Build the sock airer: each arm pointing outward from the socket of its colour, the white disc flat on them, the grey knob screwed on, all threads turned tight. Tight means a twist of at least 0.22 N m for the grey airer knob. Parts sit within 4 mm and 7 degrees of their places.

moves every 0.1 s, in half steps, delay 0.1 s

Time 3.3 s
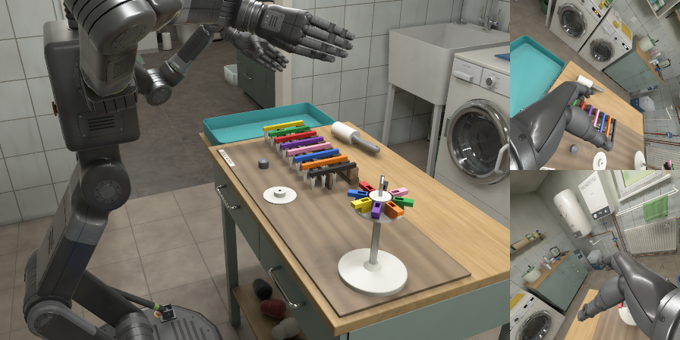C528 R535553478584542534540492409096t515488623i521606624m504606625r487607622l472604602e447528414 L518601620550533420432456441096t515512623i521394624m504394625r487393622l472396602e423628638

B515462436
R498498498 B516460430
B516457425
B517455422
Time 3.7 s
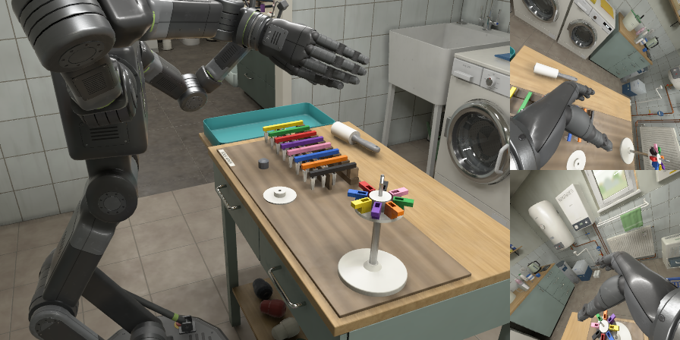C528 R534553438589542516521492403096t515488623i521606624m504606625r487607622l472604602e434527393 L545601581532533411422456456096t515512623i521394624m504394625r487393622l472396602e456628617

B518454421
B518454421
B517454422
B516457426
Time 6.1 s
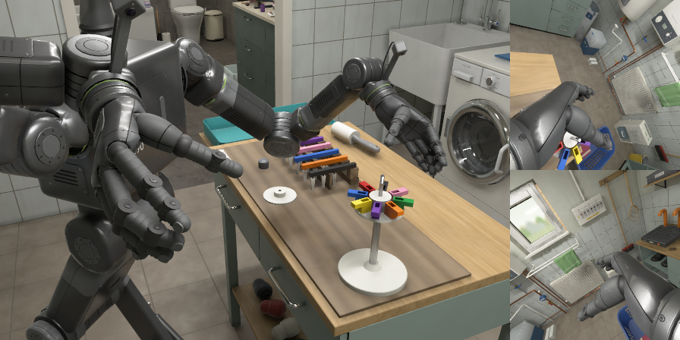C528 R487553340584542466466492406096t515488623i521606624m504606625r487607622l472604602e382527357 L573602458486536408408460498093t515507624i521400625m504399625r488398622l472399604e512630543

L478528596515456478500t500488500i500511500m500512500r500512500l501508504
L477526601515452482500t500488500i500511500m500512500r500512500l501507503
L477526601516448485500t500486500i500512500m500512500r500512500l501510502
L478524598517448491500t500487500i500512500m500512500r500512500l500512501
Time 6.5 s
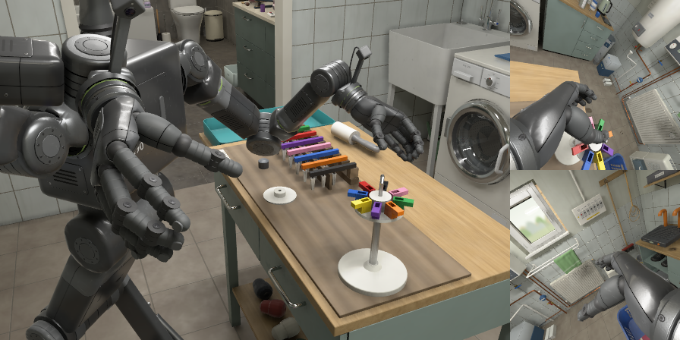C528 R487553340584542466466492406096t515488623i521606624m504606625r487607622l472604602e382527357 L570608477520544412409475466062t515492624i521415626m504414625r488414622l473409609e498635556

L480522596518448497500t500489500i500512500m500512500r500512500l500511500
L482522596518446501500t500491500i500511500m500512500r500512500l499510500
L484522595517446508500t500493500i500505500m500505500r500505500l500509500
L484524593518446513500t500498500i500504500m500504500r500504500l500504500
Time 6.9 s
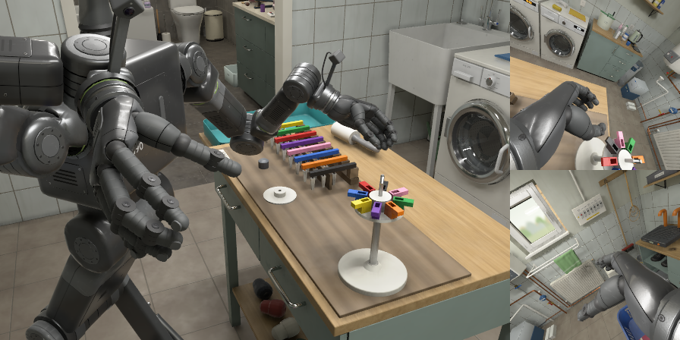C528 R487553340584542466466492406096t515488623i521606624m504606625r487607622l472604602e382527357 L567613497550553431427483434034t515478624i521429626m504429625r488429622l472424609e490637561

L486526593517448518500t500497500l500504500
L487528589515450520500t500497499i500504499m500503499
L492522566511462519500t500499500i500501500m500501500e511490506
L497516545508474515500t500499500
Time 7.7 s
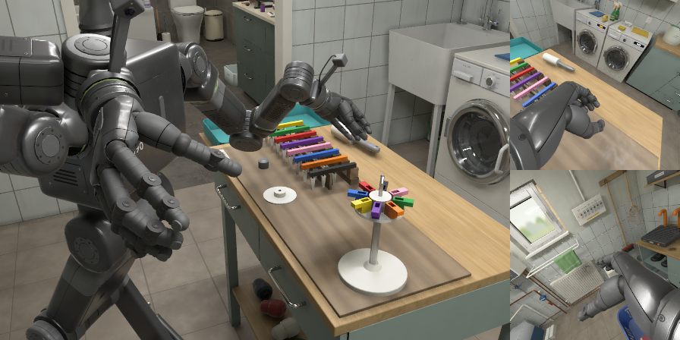C528 R487553340584542466466492406096t515488623i521606624m504606625r487607622l472604602e382527357 L563621523562571467468485407027t515474624i521432626m504432625r488431622l472429609e492633564

L497522545507476519500e536344618
L492534570510466529500e534328604
L492542582511460535500e525352571
L492548584510460537500e518388538
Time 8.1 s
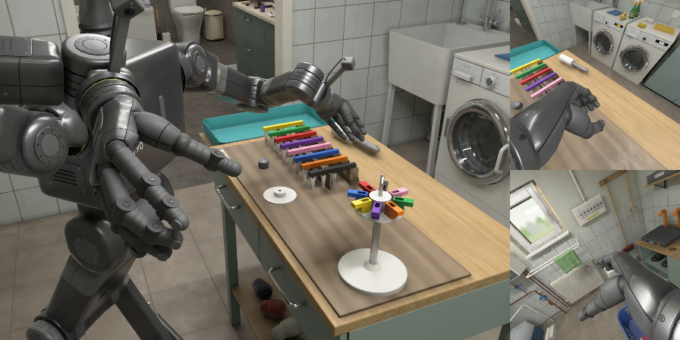C528 R487553340584542466466492406096t515488623i521606624m504606625r487607622l472604602e382527357 L562627533556581482487487402027t515474624i521432626m504432625r488431622l472429609e498603584

L494552582508462539500e511424521
L494558580509462543500e511452508
L495560574508466541500e514474498
L497558563505472536500e513488494
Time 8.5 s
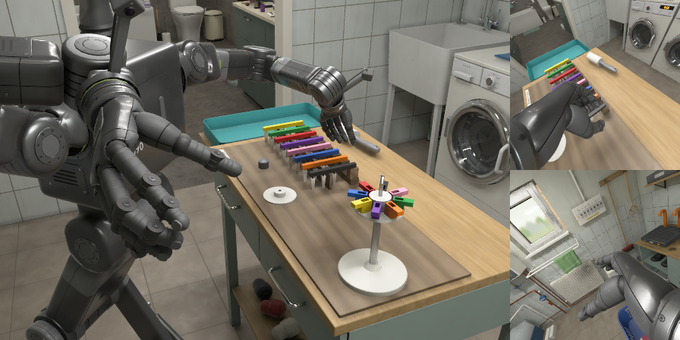C528 R487553340584542466466492406096t515488623i521606624m504606625r487607622l472604602e382527357 L560638550534594499517493402027t515474624i521432626m504432625r488431622l472429609e500592586

L499546547504480528500e509498495
L499530531503488518500e507502495
L498514514501494510500
hold
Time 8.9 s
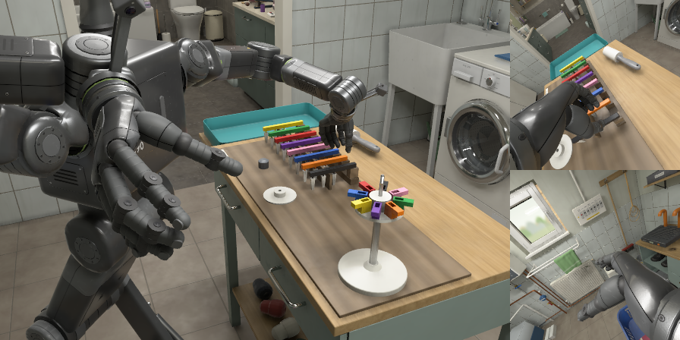C528 R487553340584542466466492406096t515488623i521606624m504606625r487607622l472604602e382527357 L559647560518598505530499404027t515474624i521432626m504432625r488431622l472429609e502592585

hold
hold
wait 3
L502498498
hold
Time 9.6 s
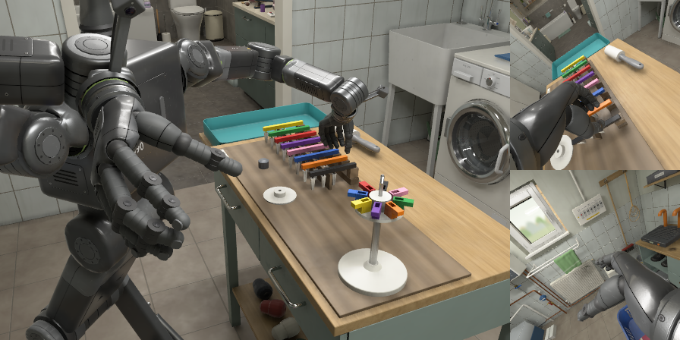C528 R487553340584542466466492406096t515488623i521606624m504606625r487607622l472604602e382527357 L559647560517598505530500405027t515474624i521432626m504432625r488431622l472429609e502592585

L502498498
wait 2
L499514494
L498530488
L498540486
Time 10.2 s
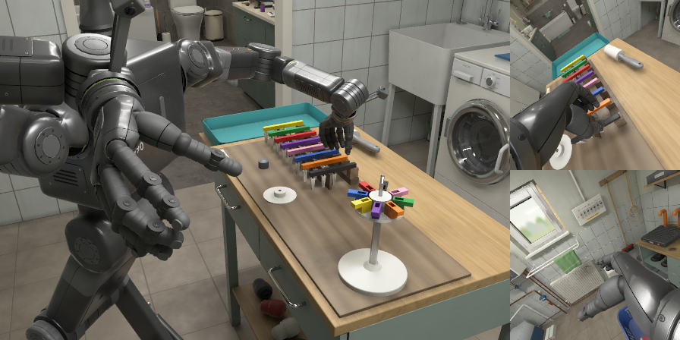C528 R487553340584542466466492406096t515488623i521606624m504606625r487607622l472604602e382527357 L558650559517598505530500405027t515474624i521432626m504432625r488431622l472429609e502594584

L500538486t500498500i500503500m500503500r500503500l500503500
L501534492i500502500m500501500r500504500l500504500
L499532494t500494499i500504499m500502499r500506500l500507500
L500528498t500497500i500505500m500504500r500504500l500504500
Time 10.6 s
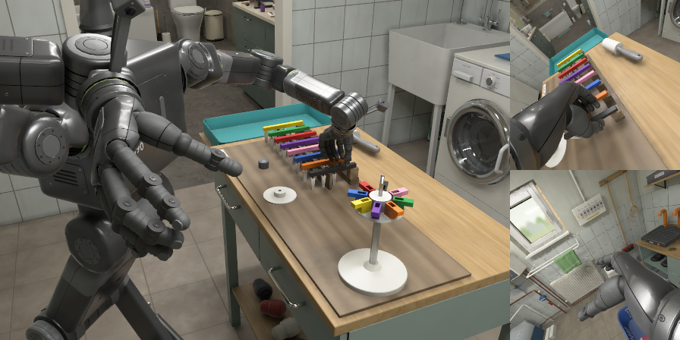C528 R487553340584542466466492406096t515488623i521606624m504606625r487607622l472604602e382527357 L558657557517598505530500405023t515472624i521435625m504433625r488435622l472433610e503598583

L500524500t500497500i500505500m500505500r500505500l500506500
L500516500t500498500i500504500r500505500l500506500
L500510498t500497500i500505500m500505500r500505500l500506500
Lt500497500i500505500m500505500r500505500l500506500
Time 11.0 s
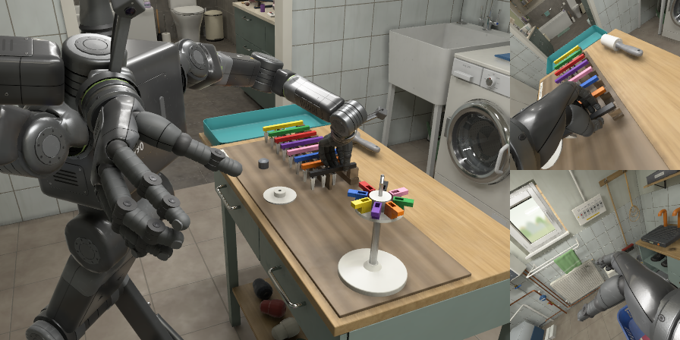C528 R487553340584542466466492406096t515488623i521606624m504606625r487607622l472604602e382527357 L558661557517598505530500405014t515468624i521440625m504439625r488441622l472441610e503599582

Lt500497500i500505500m500505500r500505500l500506500
Lt499497501i500499500m500505500r500505500
Lt499501500m500505500r500505500
Lt500499500i500501500m500501500l501502500
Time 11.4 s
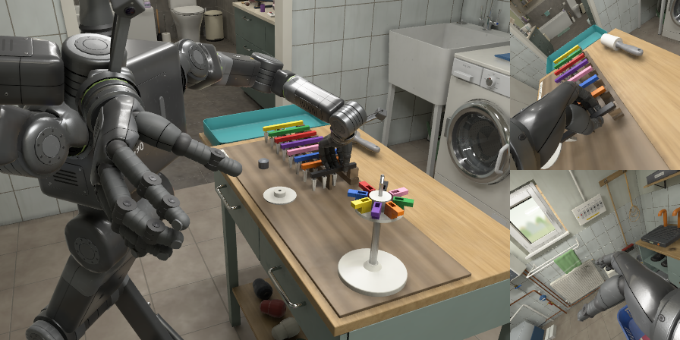C528 R487553340584542466466492406096t515488623i521606624m504606625r487607622l472604602e382527357 L558661557517598505530500405010t515468625i521441626m504444626r487446622l472446610e503599582

L502498500t500494498i500506499m500500499r500501499
L500492500t501488497i500508498m500501499r500501499
L500482500t501486495i499508497m500503498
L500464498t501487496
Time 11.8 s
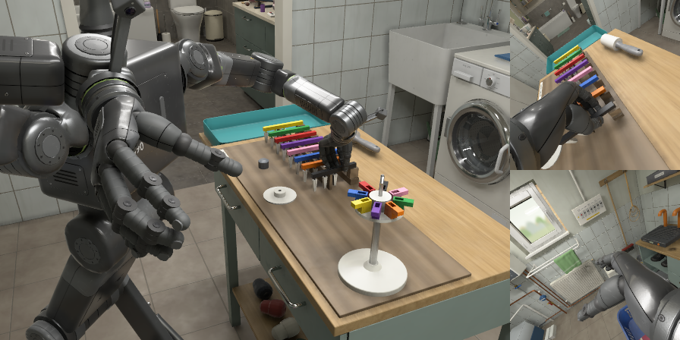C528 R487553340584542466466492406096t515488623i521606624m504606625r487607622l472604602e382527357 L558660557517598505530500405008t516466624i521443626m504444625r487447622l473448610e503599582

L502446498t501487496e503474506
L502430498i500508498e507458507
L502422500e509442509
L500434498500500502500e511440506
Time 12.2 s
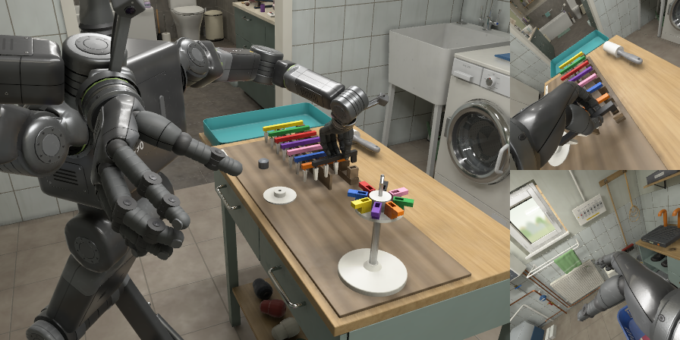C528 R487553340584542466466492406096t515488623i521606624m504606625r487607622l472604602e382527357 L558648557517598505530500405007t516466624i521443626m504445625r487447622l473448610e504591584

L500450500e507452505
L500472500e504474501
hold
hold
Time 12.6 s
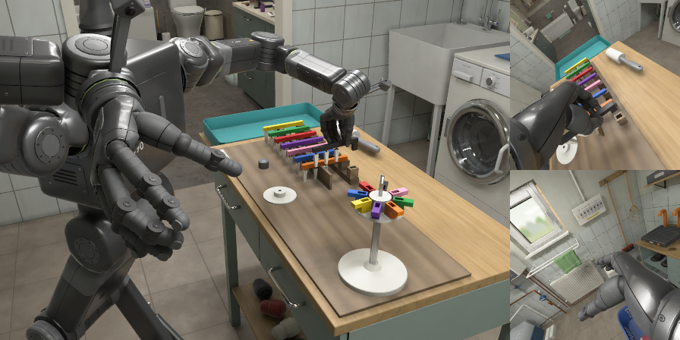C528 R487553340584542466466492406096t515488623i521606624m504606625r487607622l472604602e382527357 L558641557516599505530500405007t516466624i521443626m504445625r487447622l473448610e505585584

hold
hold
L500492488502508498500
L500482476502520498500e502492500
L503466453505536495500e510480497
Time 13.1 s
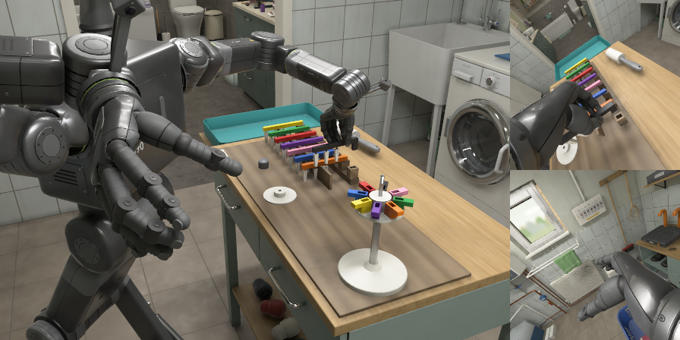C528 R487553340584542466466492406096t515488623i521606624m504606625r487607622l472604602e382527357 L558641556517598505527500404007t516466624i521443626m504445625r487447622l473448610e505584584

L505452437507550493500e511478494
L505444424509562491500e513480492
L505442422511566492500e513488490
L504444420513566494500t500488496i499509496m500503499e518492485
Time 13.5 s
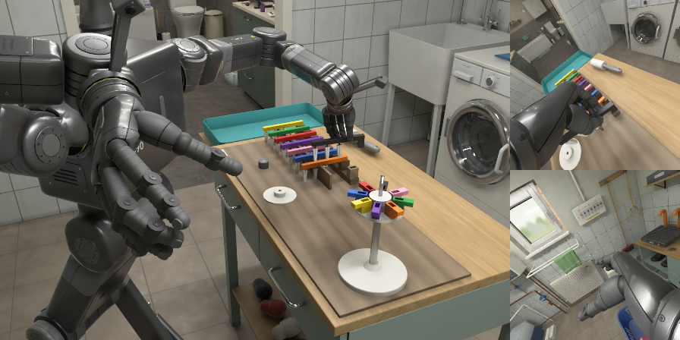C528 R487553340584542466466492406096t515488623i521606624m504606625r487607622l472604602e382527357 L559632544523597503492505400007t516466624i521443626m504445625r487447622l473448610e507581583

L504446420513566494500
L506448420513566494500
L508450420512566496500
L508452420512566498500
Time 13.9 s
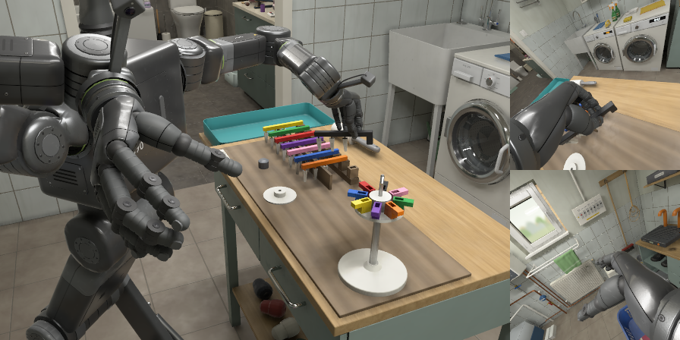C528 R487553340584542466466492406096t515488623i521606624m504606625r487607622l472604602e382527357 L561621528528596500449515415007t515466624i521443626m504445625r487447622l473448610e511580580

L506456418512568500500
L506458420512568500500
L508460420510568502500
L510466422509566505500
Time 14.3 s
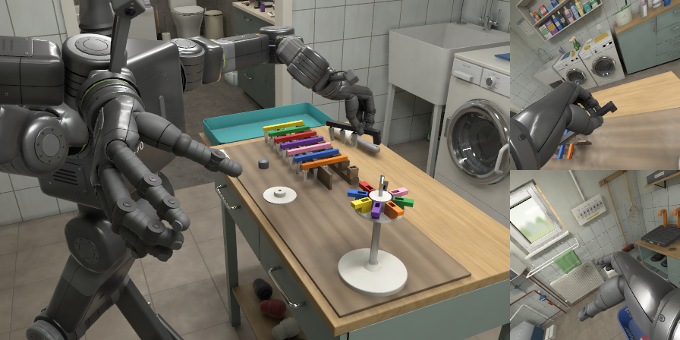C528 R487553340584542466466492406096t515488623i521606624m504606625r487607622l472604602e382527357 L562612512527596496417521448007t515466624i521443626m504445625r487447622l473448610e514578578

L510470422507566509500e509484495
L511476424504568512500
L509480424502568514500
L509484426498566514500
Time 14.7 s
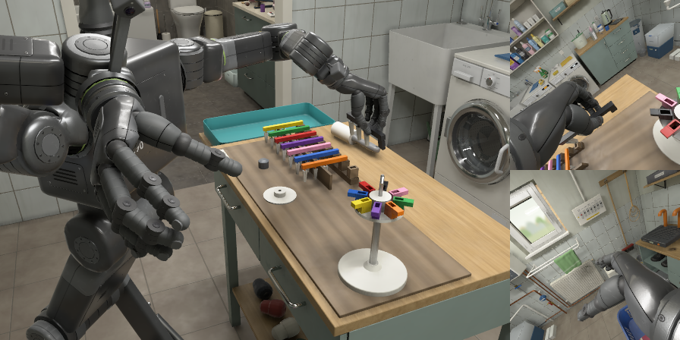C528 R487553340584542466466492406096t515488623i521606624m504606625r487607622l472604602e383527357 L563607496517598490402516492007t515466624i521443626m504445625r487447622l473448610e516576576

L511486426496566515500
L511492426492566513500
L512504429490562512500
L508532448491546507500
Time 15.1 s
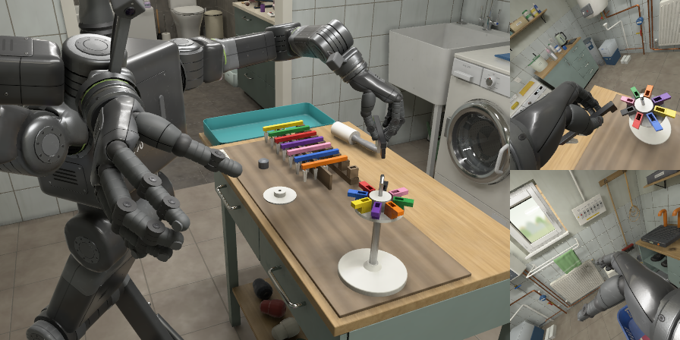C528 R487553340584542466466492406096t515488623i521606624m504606625r487607622l472604602e383527357 L565605481502599483407508536007t515466624i521443626m504445625r487447622l473448610e519577572

L506554471495526505500
L500556490
L500538498498504502500
L498518500
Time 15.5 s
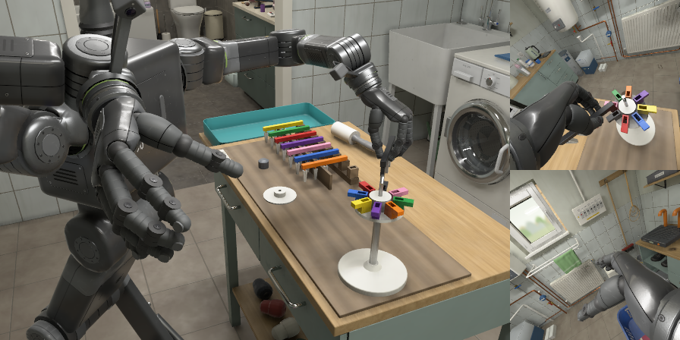C528 R487553340584542466466492406096t515488623i521606624m504606625r487607622l472604602e383527357 L565614475496598481414506551007t515466624i521443626m504445625r487447622l473448610e519580571

L500506500500500500500
L500500500
hold
hold
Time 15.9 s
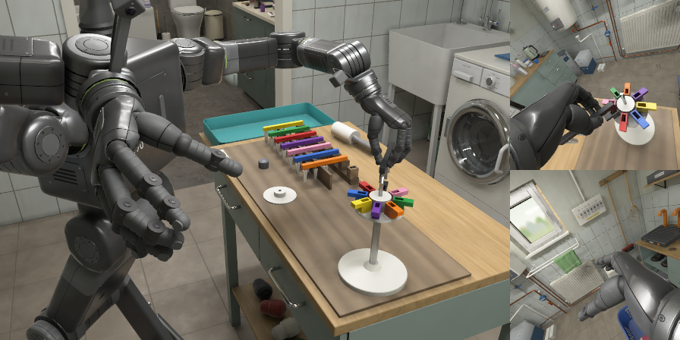C528 R487553340584542466466492406096t515488623i521606624m504606625r487607622l472604602e383527357 L565616475495598480414506551007t515466624i521443626m504445625r487447622l473448610e519580571

hold
hold
L498498502t499488497i500508498
hold
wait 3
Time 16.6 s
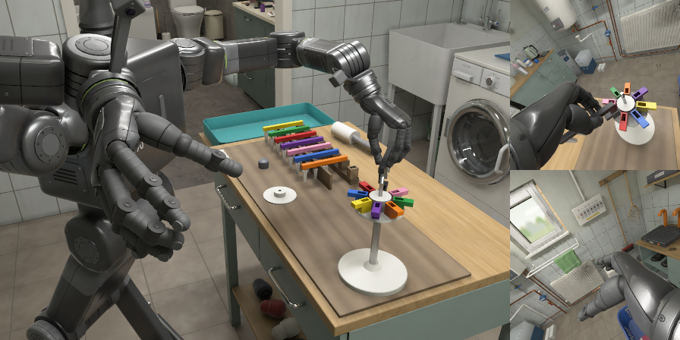C528 R487553340584542466466492406096t515488623i521606624m504606625r487607622l472604602e383527357 L565616475495598480414506551008t515467625i521443626m504445625r487447622l473448610e519580571

L504502499502498500500
L506504499504496501500
L508506497507496503500
L506506497507496503500e510494488
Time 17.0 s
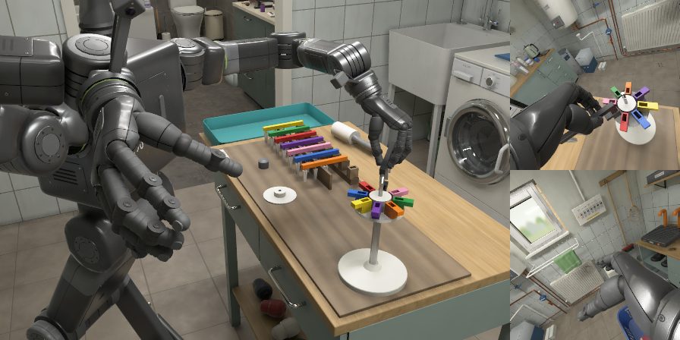C528 R487553340584542466466492406096t515488623i521606624m504606625r487607622l472604602e383527357 L566616475495598483413504549008t515467625i521443626m504445625r487447622l473448610e520581570

L504508499
L502508500
L500510500
L498514500
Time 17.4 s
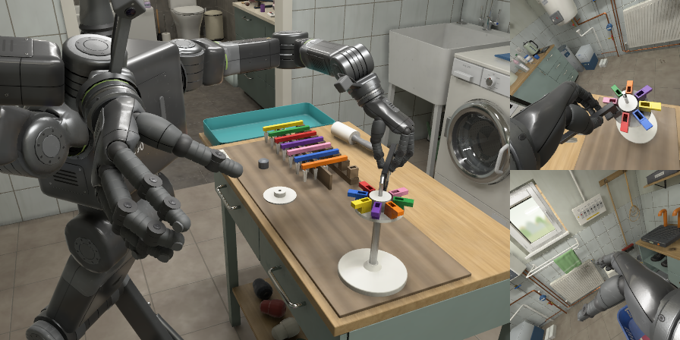C528 R487553340584542466466492406096t515488623i521606624m504606625r487607622l472604602e382527357 L567618475494599484413503549008t515467625i521443626m504445625r487447622l473448610e521580569

L498518500
L500520500
L500520500
L500516500
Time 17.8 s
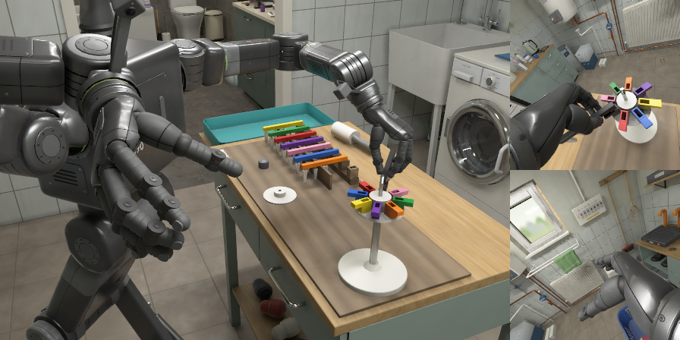C528 R487553340584542466466492406096t515488623i521606624m504606625r487607622l472604602e382527357 L566622475494599484413503549008t515467625i521443626m504445625r487447622l473448610e521582569

L500510500t501487496r501502499
hold
hold
hold
L500496500t500493498i500504498m500501499r500501500
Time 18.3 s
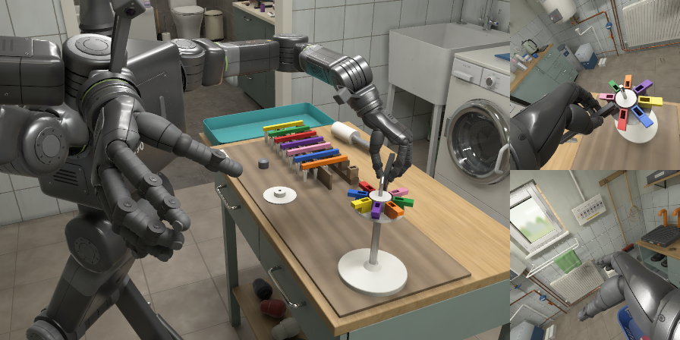C528 R487553340584542466466492406096t515488623i521606624m504606625r487607622l472604602e382527357 L566624475494599484413503549007t515466625i521443626m504445625r488447622l473448610e521582569

Lt499500500i500501500m500501500r499500500
L500496500t500501500i500499500m500499500r500499500l500499500
Lt500502500i500498500m500498500r500498500l500498500
Lt500502500i500498500m500497500r501497500l500497500
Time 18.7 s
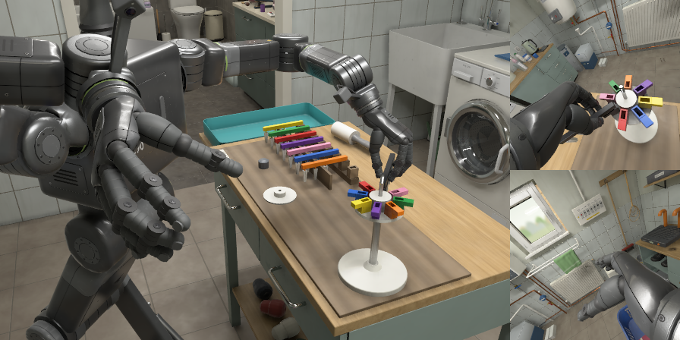C528 R487553340584542466466492406096t515488623i521606624m504606625r487607622l472604602e382527357 L567624475494599484413503549011t515469625i521442626m504444625r487446622l473447610e521582569

L500494500t500502500i500497500m500497500r500497500l500496500
L500486500t500507500i500491500m500491500r500490500l500491500
L498472502i500491499m500490500r500492499l500489500
L497446509500502498500t500504499r500492499
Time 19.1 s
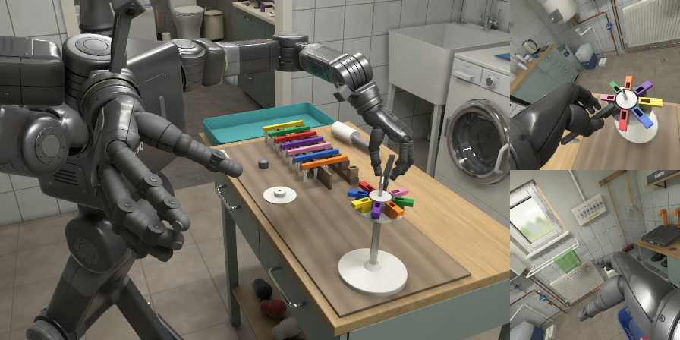C528 R487553340584542466466492406096t515488623i521606624m504606625r487607622l472604602e382527357 L567621475494599484413503549024t515474625i521434626m504435625r488438622l473438610e521581569

L496430525503504493500r500494500l500493500
L489448564507512481500l500494500
L481486604511522468500
L475512629515528463500r500499500
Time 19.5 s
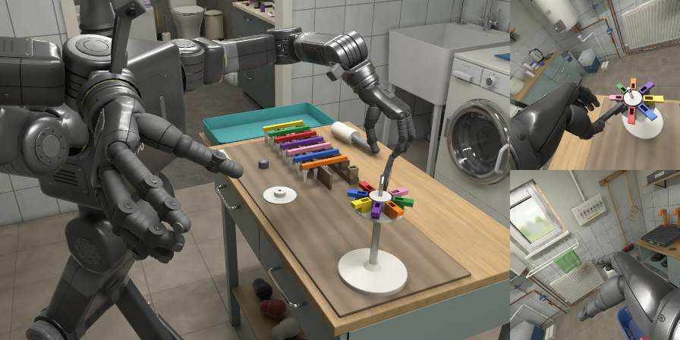C528 R487553340584542466466492406096t515488623i521606624m504606625r487607622l472604602e382527357 L565612487505599488418511556028t515475624i521431625m503432625r488432622l473430610e512578579

L474520635517530463500
L475528633519528467500
L479536627518528473500
L480544624520528483500e384472546
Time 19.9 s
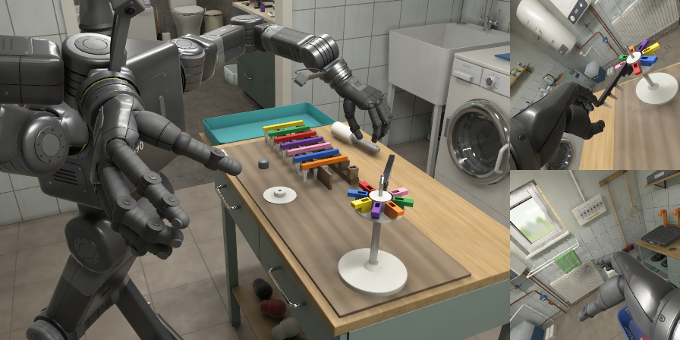C528 R487553341584542466466492406096t515488623i521606624m504606625r487607622l472604602e382527357 L561618513527596497434521572029t515475624i521431625m503432625r488432622l473429610e487572595

L484550624519528489500
L486554621516526496500
L488562621516526502500
L489566617515526508500e461504508
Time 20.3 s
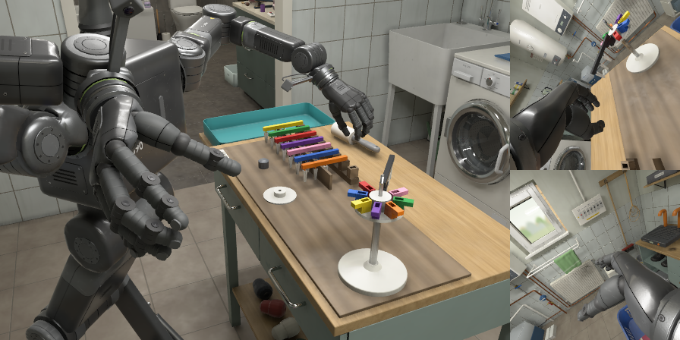C528 R487553340584542466466492406096t515488623i521606624m504606625r487607622l472604602e382527357 L558628538530595502449514585029t515475624i521431625m503432625r488431622l473429610e470568600

L489570613514528512500
L489572613510528513500
L488572609510526513500
L491574586508520511500
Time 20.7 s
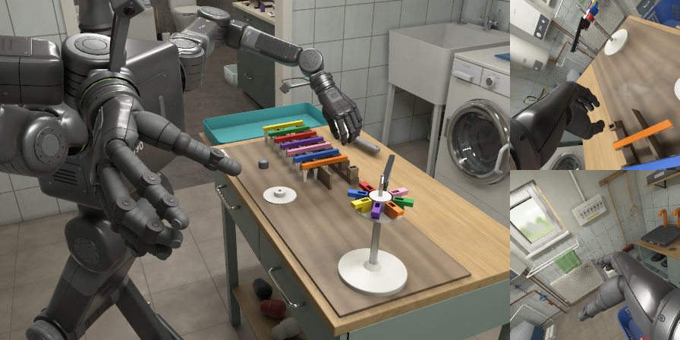C528 R487553341584542466466492406096t515488623i521606624m504606625r487607622l472604602e382527357 L555643561523597505464504593029t515475624i521431625m503432625r488431622l473429610e468572600

L494572555507514509500
L498556527505508503500
L499536508
L500516500
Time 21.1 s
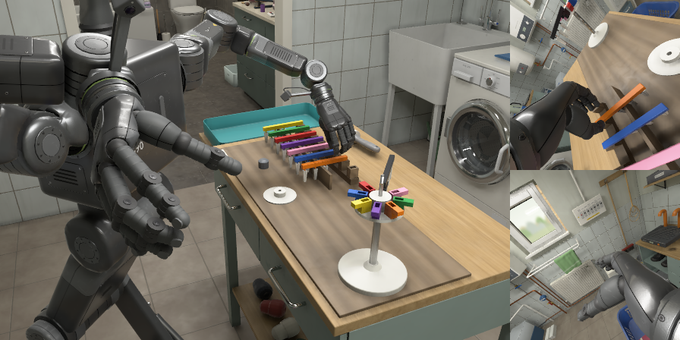C528 R487553341584542466466492406096t515488623i521606624m504606625r487607622l472604602e382527357 L554654569520598506470501595029t515475624i521431625m503432625r488431622l473429610e472574600

hold
hold
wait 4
L503498493
hold
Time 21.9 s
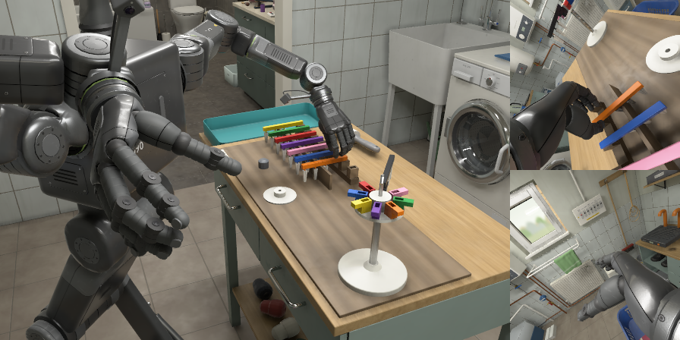C528 R487553341584542466466492406096t515488623i521606624m504606625r487607622l472604602e382527357 L554655569520598506470500595029t515475624i521431625m503432625r488431622l473429610e472574600

hold
hold
L504512499500500502500t500498500i500502500m501503500r500503500l500503500
L506524501t500496500i500505500m501505500r500505500l500505500
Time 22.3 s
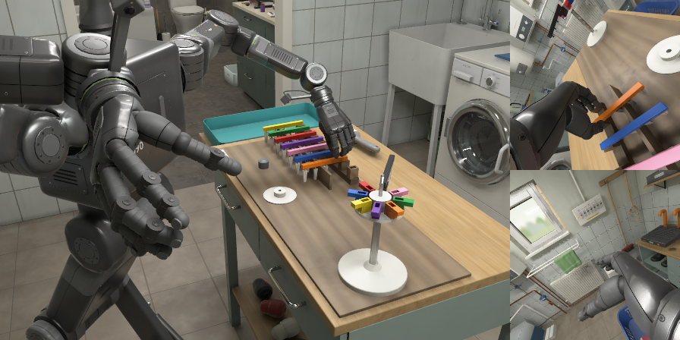C528 R487553341584542466466492406096t515488623i521606624m504606625r487607622l472604602e382527357 L554656569520598506470500595028t515475624i521432625m504432625r488432622l473430610e473574600

L506528501m500505500r500505500
L504524499t500497500i500505500m500505500r500505500l500506500
L502516500t500497500i500505500m500505500r500505500l500506500
L502508498t500497500i500505500m500505500r500505500l500506500
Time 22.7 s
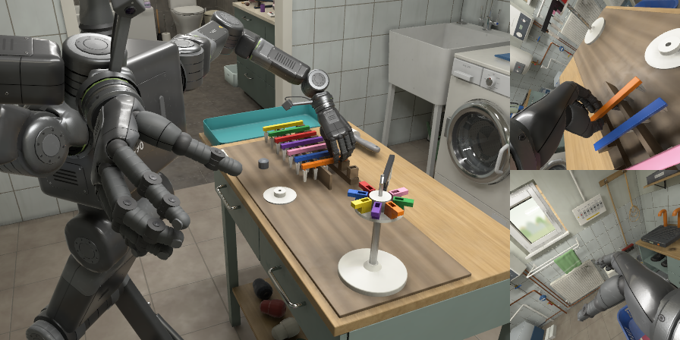C528 R487553341584542466466492406096t515488623i521606624m504606625r487607622l472604602e382527357 L555661569520598506470500595017t515471624i521438625m504439625r488439622l472437610e476575599

L500502498t500497500i500505500m500505500r500505500l500506500
Lt500497500i500505500m500505500r500505500l500506500
Lt500496501i500505500m500506500r500505500l500506499
Li499506500m500500499r500505500
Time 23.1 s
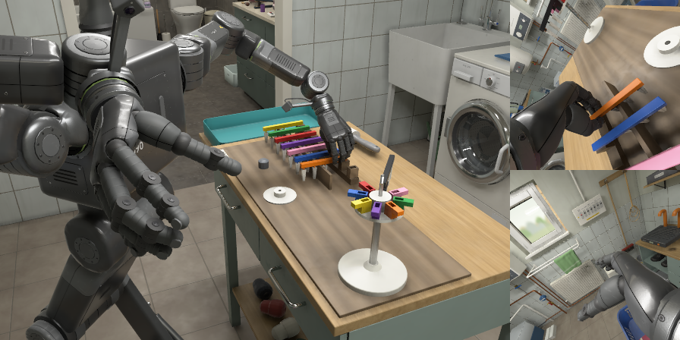C528 R487553341584542466466492406096t515488623i521606624m504606625r487607622l472604602e382527357 L555661569520598506470500595010t515468624i522443626m504444626r487444622l472445610e476575599

Lt500497499i499502499m500501499r500501500
L502498500t501492497i499503498m500502498r500502499l500501500
L502494500t501488495i500505497m500504498r500503499
L502484498m500503499r500503499
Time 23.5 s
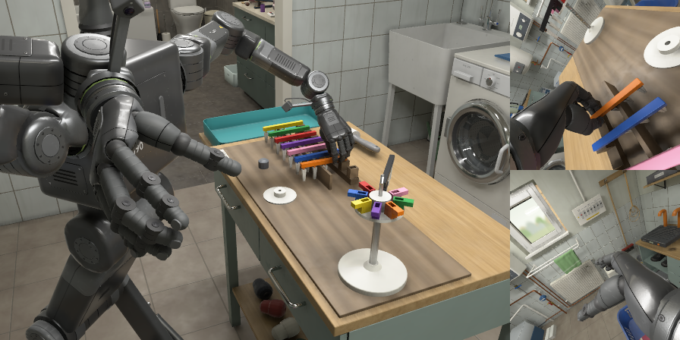C528 R487553341584542466466492406096t515488623i521606624m504606625r487607622l472604602e382527357 L555661569520598506470500595008t515467624i521443625m504444625r487445622l472447609e476575599

L500464498t501489497i500508498m500505499l500502500
L500444498
L502428498t500489497
L500422498m500503499
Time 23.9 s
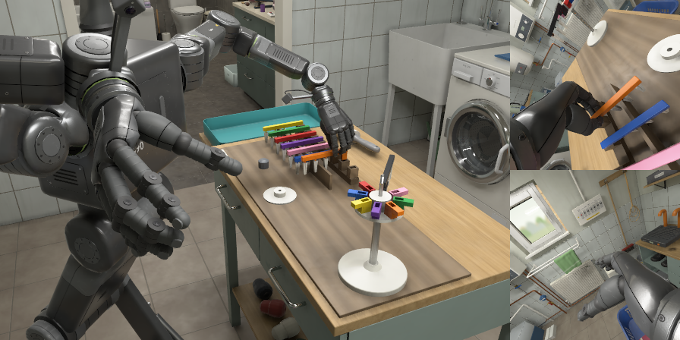C528 R487553341584542466466492406096t515488623i521606624m504606625r487607622l472604602e382527357 L555652569520598506470500595007t516467624i521444626m504445626r487447622l472449609e472573600

L502432498
L502452498
L504474497
hold
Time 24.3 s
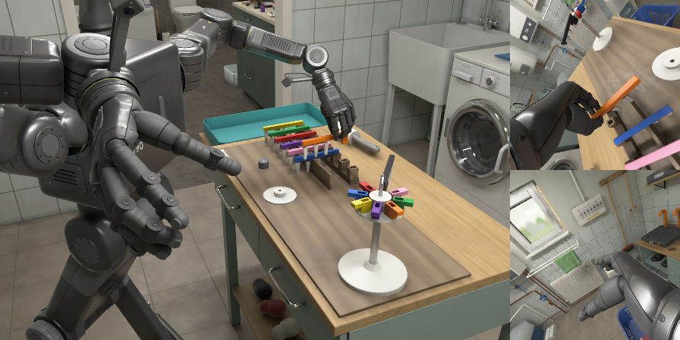C528 R487553341584542466466492406096t515488623i521606624m504606625r487607622l472604602e383527357 L555642569520598506470500595007t516467624i521444626m503445626r487447622l472449609e469572600

hold
hold
L508490483500496500500
L515476463498492498500
L529458435495486495500
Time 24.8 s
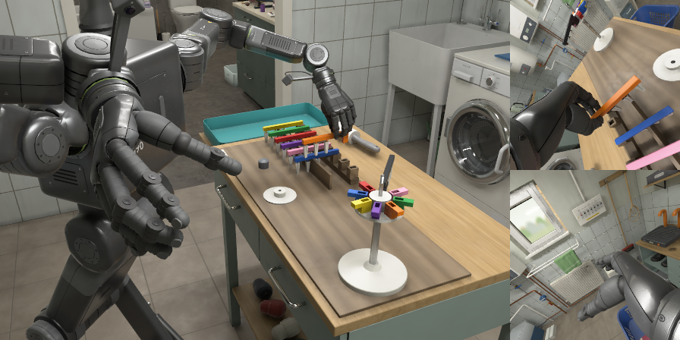C528 R487553341584542466466492406096t515488623i521606624m504606625r487607622l472604602e382527357 L555640568520598506468500595007t516467624i521444626m503445626r487447622l472449609e469571600

L539444411493482493500
L549432394491478491500e528502496
L550428387488474490500e535506493
L550428385486472490500
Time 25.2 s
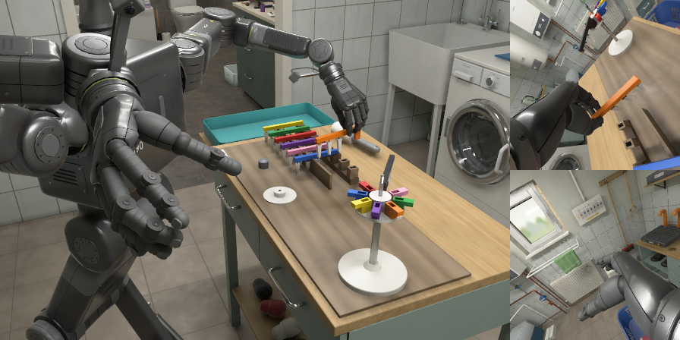C528 R487553341584542466466492406096t515488623i521606624m504606625r487607622l472604602e383527357 L563629550524597504457507590007t516467624i521444626m503445626r487447622l472449609e475571599

L543432382487470494500t499488496i499507497
L541432381487468496500
L540432379487466496500
L538436375488464498500
